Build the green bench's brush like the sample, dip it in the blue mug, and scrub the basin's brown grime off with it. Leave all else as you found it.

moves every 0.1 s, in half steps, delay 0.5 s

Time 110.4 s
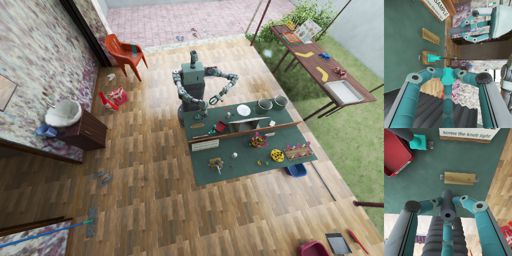C564 R539834458501600499403501525022t500481646i516509647m483510646e478781494 L568836506427542446489415448024t500519645i517490646m481489645e650811597

R463502574 Lt498469480
R473502552 Lt498469480
R486500527 Lt498469480i465521470
Lt498469480
R498498503 Lt498469480
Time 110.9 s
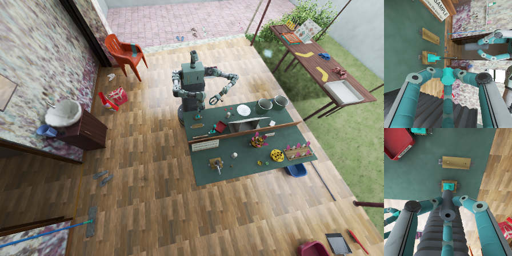C564 R529821477501600499403501525022t500481646i516509647m483510646e460770493 L568836506427542446489415449024t500519645i517490646m481489645e650811597

Lt498469480
Lt498469480
R498504503 Lt498469480e501510496
R501518506 Lt498469480
R504534505 Lt498469480
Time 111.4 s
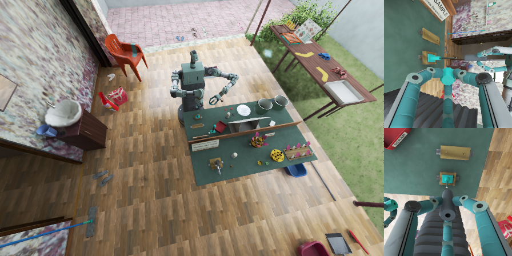C564 R526822484500600499403500525022t500481646i516509647m483510646e456771493 L568836506427542446489415449024t500519645i517490646m481489645e650811597

R502540504 Lt498469480
R499538502 Lt498469480
R496532502 Lt498469480
R496526502 Lt498469480
R499522502 Lt498469480
R499516502 Lt498469480
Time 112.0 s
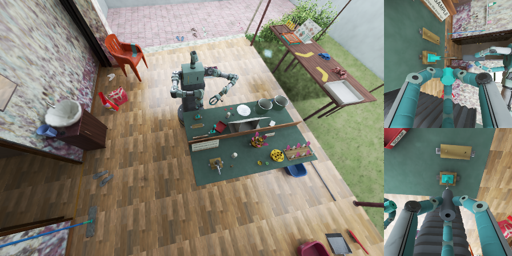C564 R527825484500600500403500525022t500481646i516509647m483510646e457774492 L568836506427542446489415448024t500519645i517490646m481489645e650812597

R499508502i489492494m511496495 Lt498469480
Lt498469480
Lt498469480
Lt498469480
Lt498469480
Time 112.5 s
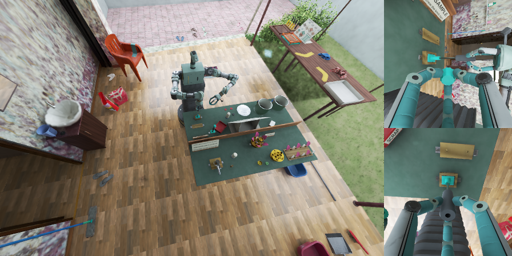C564 R527833484500600500403500525022t500481646i516509647m483510646e457779491 L568836506427542446489415449024t500519645i517490646m481489645e650812597

Lt498469480
Lt498469480
R497498500 Lt498469480
Ri488494494m510494496 Lt498469480
Lt498469480
Lt498469480
